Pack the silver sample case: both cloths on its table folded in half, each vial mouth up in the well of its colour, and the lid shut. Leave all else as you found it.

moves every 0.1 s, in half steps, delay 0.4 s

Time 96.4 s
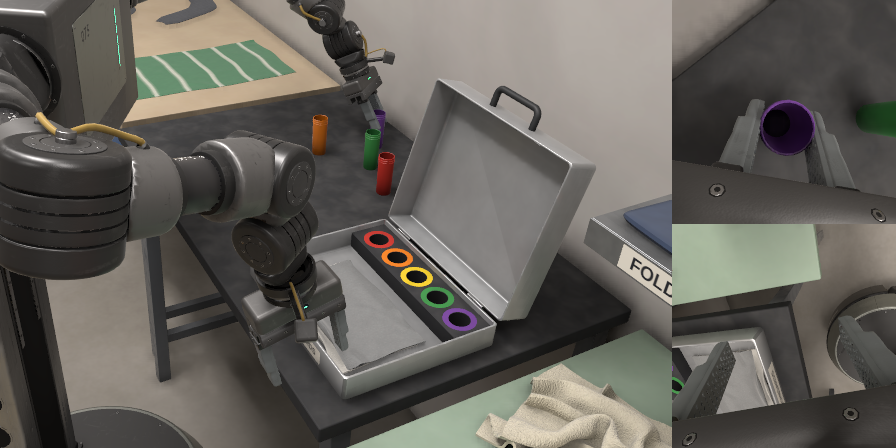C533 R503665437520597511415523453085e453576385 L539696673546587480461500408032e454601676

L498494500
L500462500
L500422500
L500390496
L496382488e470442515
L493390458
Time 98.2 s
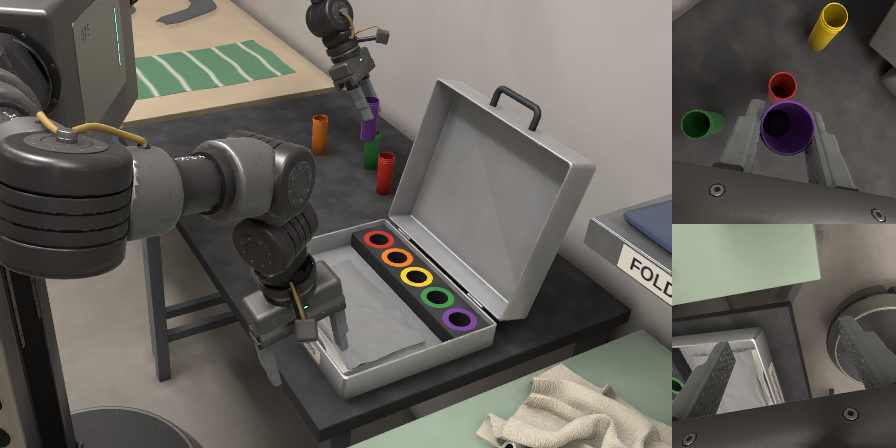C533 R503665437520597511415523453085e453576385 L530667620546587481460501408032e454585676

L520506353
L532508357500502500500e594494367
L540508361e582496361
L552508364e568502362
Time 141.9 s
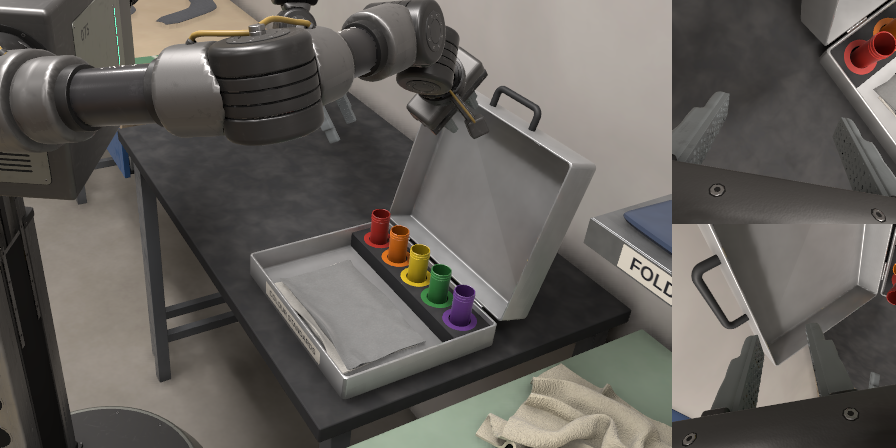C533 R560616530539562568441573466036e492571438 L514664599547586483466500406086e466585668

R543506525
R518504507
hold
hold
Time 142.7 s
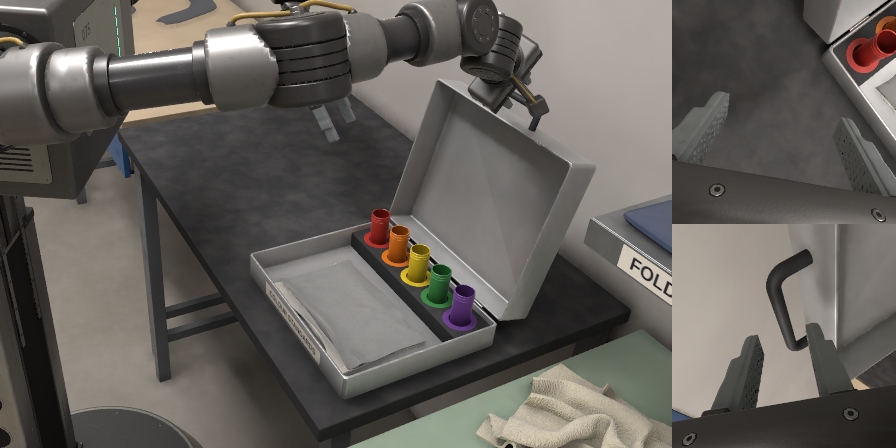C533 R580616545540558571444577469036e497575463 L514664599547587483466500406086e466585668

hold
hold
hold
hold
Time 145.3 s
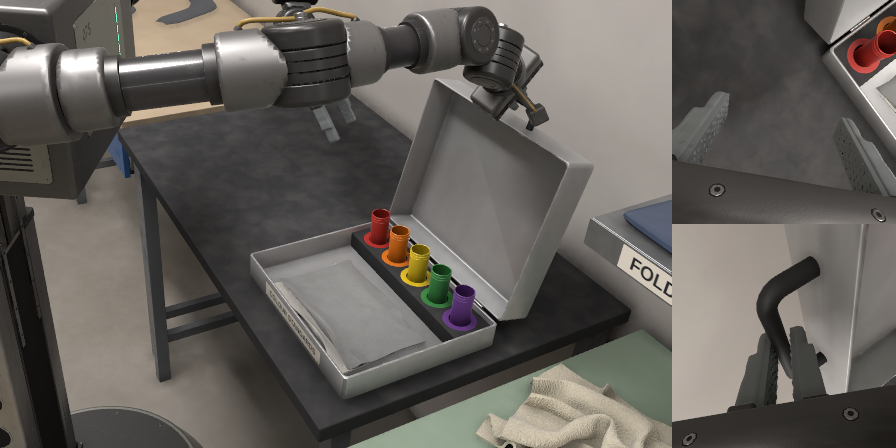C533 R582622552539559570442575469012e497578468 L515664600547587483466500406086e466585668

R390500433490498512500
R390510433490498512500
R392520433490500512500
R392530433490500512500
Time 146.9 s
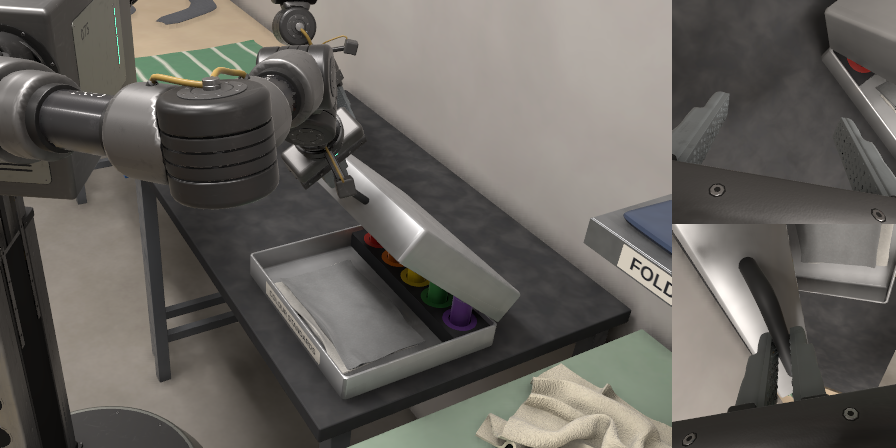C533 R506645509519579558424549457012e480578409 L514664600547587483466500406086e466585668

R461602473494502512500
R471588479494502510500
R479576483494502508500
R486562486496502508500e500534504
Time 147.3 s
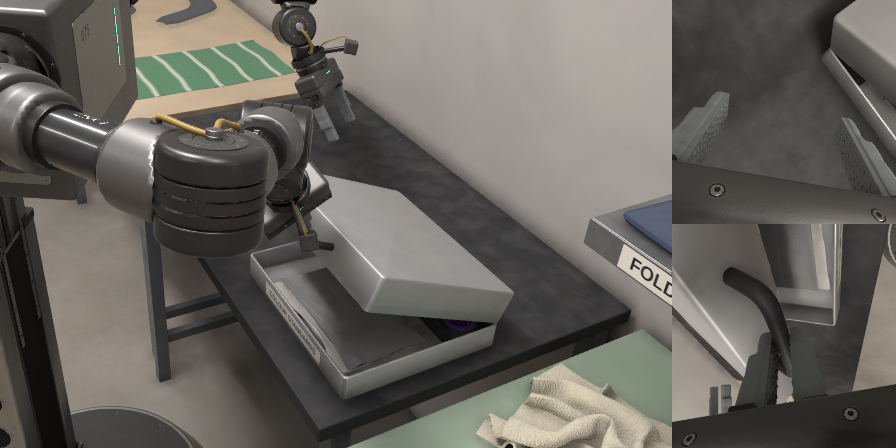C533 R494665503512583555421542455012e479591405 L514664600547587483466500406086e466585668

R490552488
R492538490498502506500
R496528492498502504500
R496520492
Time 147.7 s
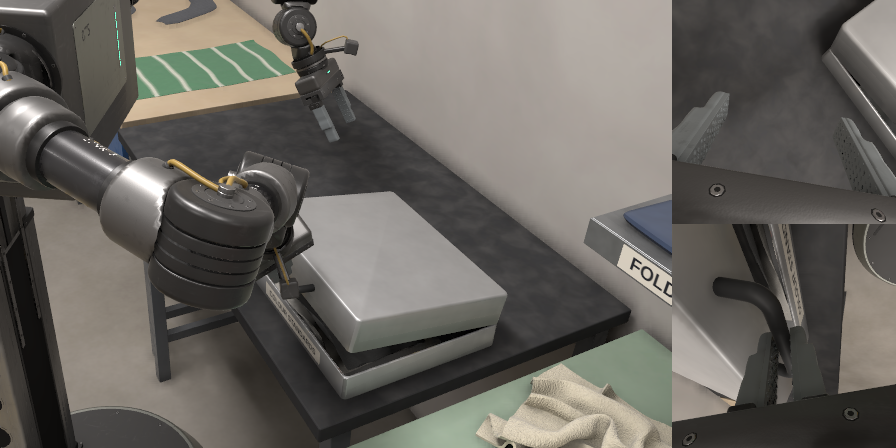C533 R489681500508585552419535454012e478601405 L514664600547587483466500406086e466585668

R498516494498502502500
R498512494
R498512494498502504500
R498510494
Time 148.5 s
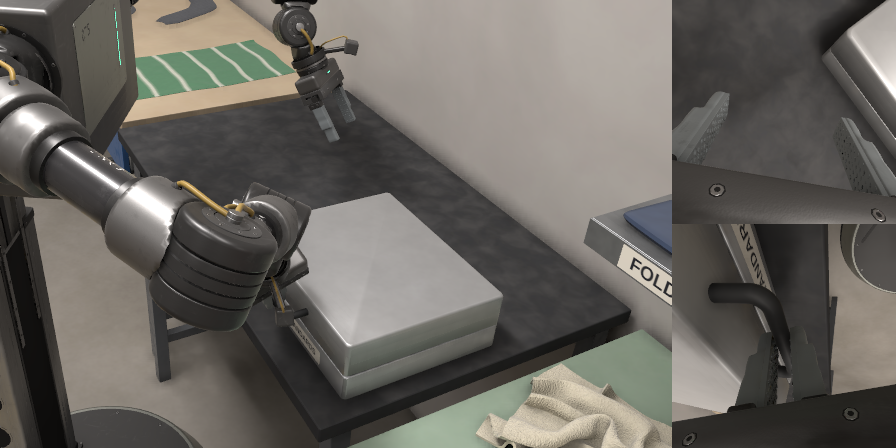C533 R488691499504586550417532453012e479606407 L514664600547587483466500406086e466585668

hold
R500500498500500500500
hold
hold
hold
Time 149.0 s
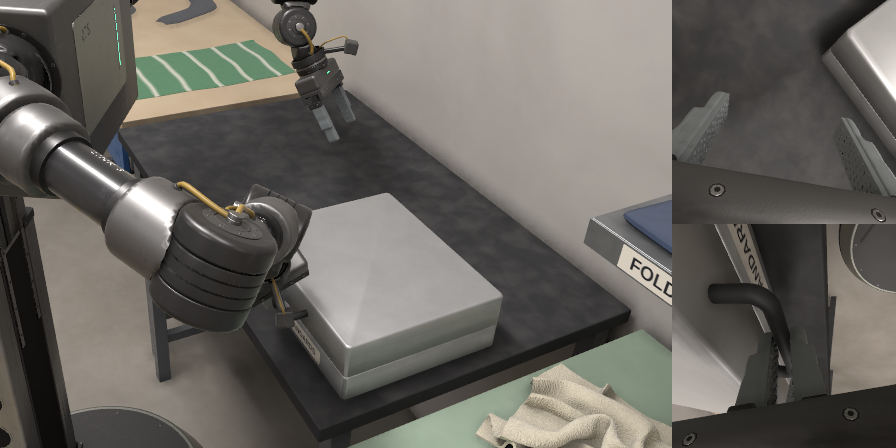C533 R488691499504586551417532453012e479606406 L514664600547587483466500406086e466585668

R500500500500500500500
hold
hold
hold
R500500500500500500522
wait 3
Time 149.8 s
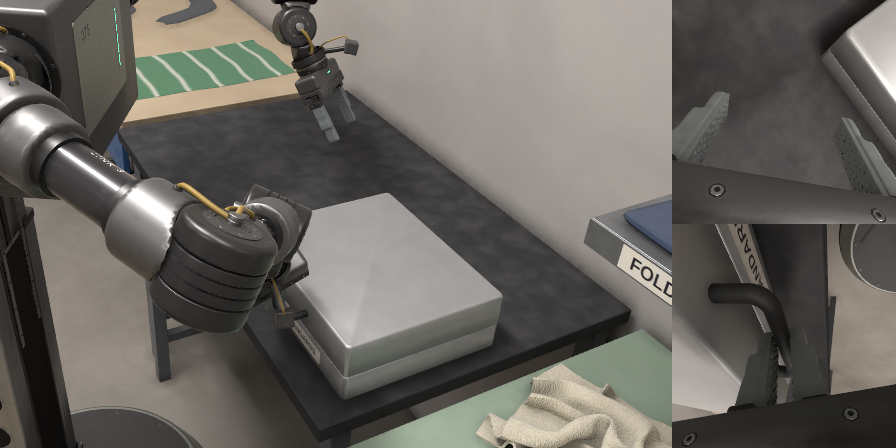C533 R488691499504586551418532453012e479606407 L514664599547587483466500406086e466585668

hold
hold
R498494496
R497478482498502502500
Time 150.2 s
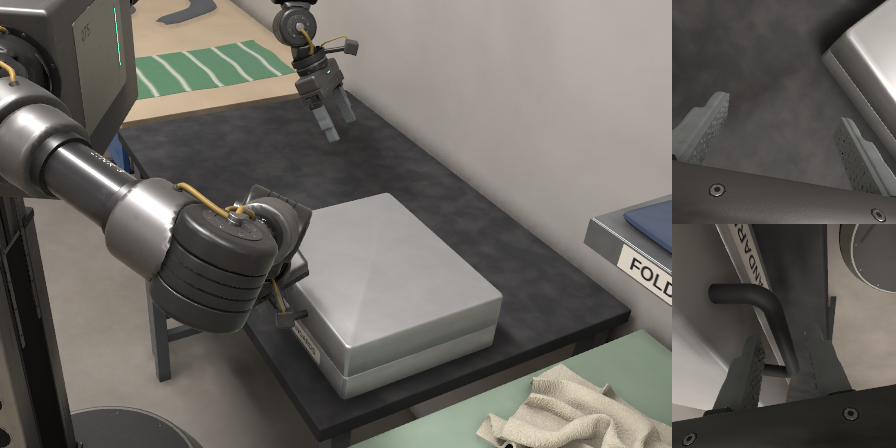C533 R488691499504586551418532453034e479606407 L514664600547587483466500406086e466585668

R499456472
R503434474
R506418484500500500540
R512408496500500500540
R516406508500500500540e502424504
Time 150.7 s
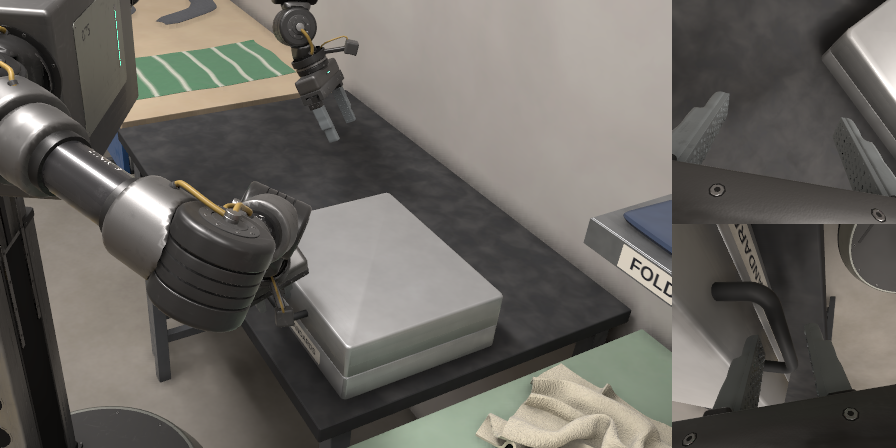C533 R488687496504587550417531453034e477603404 L515664600547587483466500406086e466585668

R518416509500500502540
R514432510500498502527
R508462506
hold
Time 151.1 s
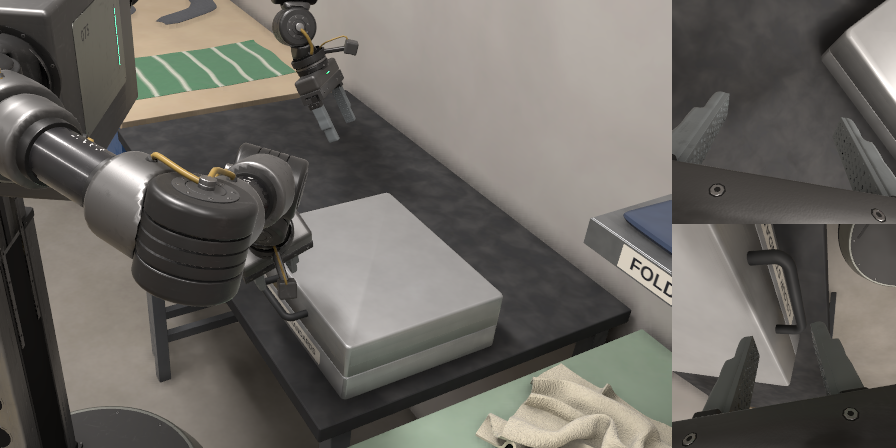C533 R490670494505586550417531454058e476590402 L514664599547587483466500406086e466585668

hold
hold
hold
hold
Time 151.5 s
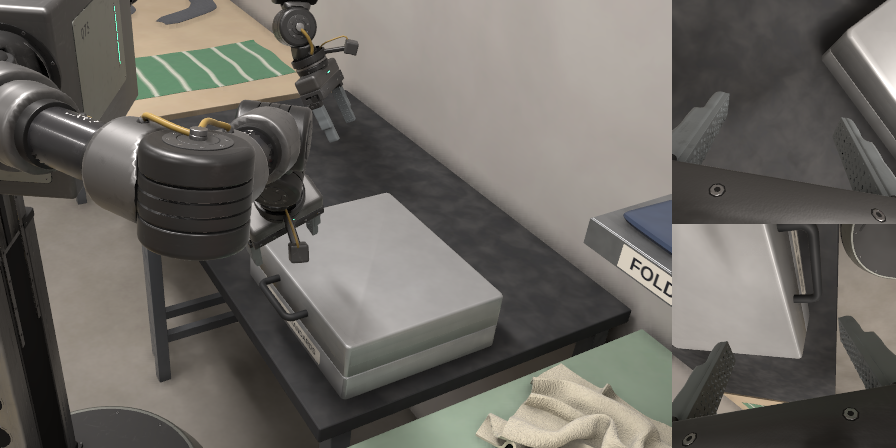C533 R492661496504587550417531453085e476583403 L514664600547587483466500406086e466585668

hold
hold
hold
hold
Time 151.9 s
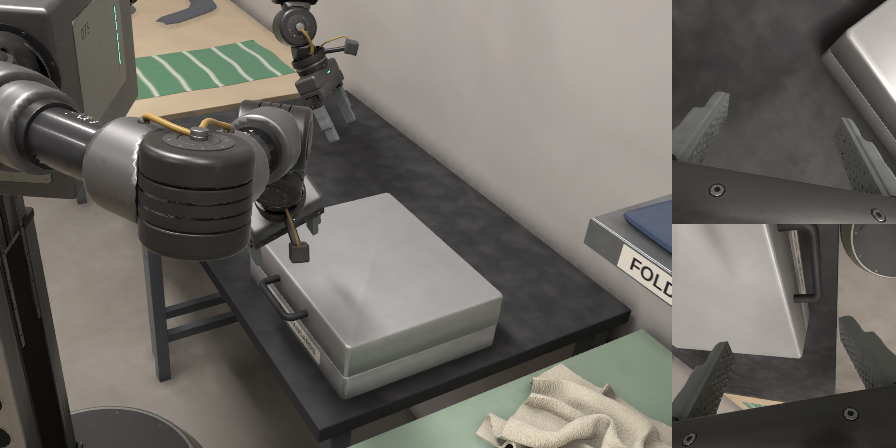C533 R492661496504586550417531453085e476583403 L514664600547587483466500406086e466585668

hold
hold
hold
hold
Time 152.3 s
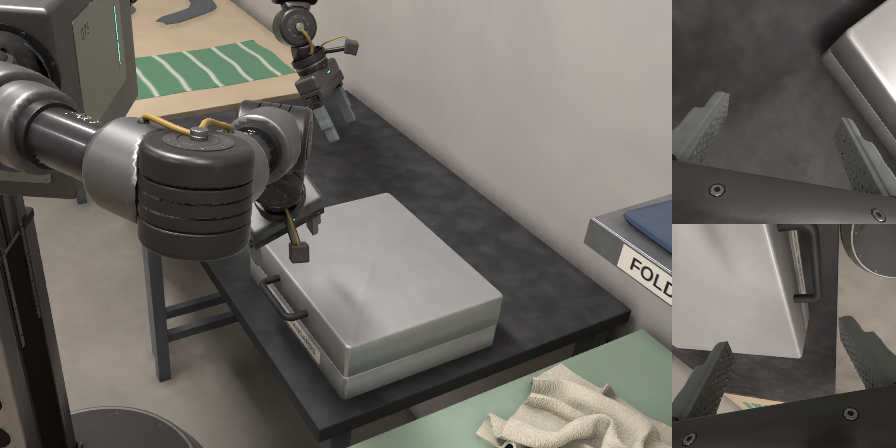C533 R492661496504586550417531453085e476583403 L514664600547587483466500406086e466585668

done
